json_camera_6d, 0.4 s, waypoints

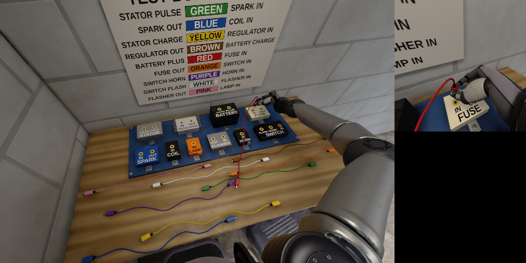R 285 -140 775, -66 10 74, 52 -66 54, 3, tips 13 28 104, 13 49 106, 5 38 53, -8 37 47. Base. Head -14 52. Camera 612, 0 -62 -78
{"arm": {"position": [0.285, -0.140, 0.775], "rotation": [-0.543, -0.745, -0.388, 0.516, -0.661, 0.545], "gripper": 0.003, "thumb": [0.013, 0.028, 0.104], "index": [0.013, 0.049, 0.106], "middle": [0.005, 0.038, 0.053], "ring": [-0.008, 0.037, 0.047]}, "base": [0.000, 0.000, 0.000], "head": [-0.248, 0.899]}

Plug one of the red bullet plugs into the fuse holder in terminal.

{"arm": {"position": [0.282, -0.124, 0.789], "rotation": [-0.537, -0.740, -0.404, 0.517, -0.667, 0.536], "gripper": 0.000, "thumb": [0.015, 0.042, 0.100], "index": [0.016, 0.035, 0.101], "middle": [0.005, 0.038, 0.053], "ring": [-0.008, 0.037, 0.047]}, "base": [0.000, 0.000, 0.000], "head": [-0.244, 0.898]}
